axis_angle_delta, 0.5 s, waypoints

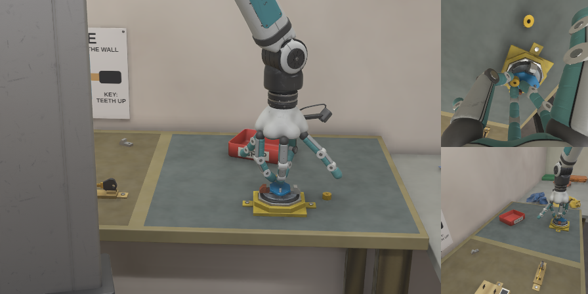R 240 -518 60, 0 0 -100, -69 73 0, 16, tips 0 -16 147, 112 -36 129, 9 13 147, -9 12 147, -109 -35 132. Camera -1098 -96 647, 91 -20 -35, -21 -98 1

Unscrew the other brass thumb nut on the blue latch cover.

position: 0.0 0.0 0.1; rotation: 0.00 0.00 1.00 59.2; gripper: 0.0; thumb: 0.0 0.9 -0.5; index: -0.7 0.2 0.6; middle: -0.4 -0.8 -0.5; ring: 0.4 -0.4 -0.4; little: 0.7 0.2 0.6
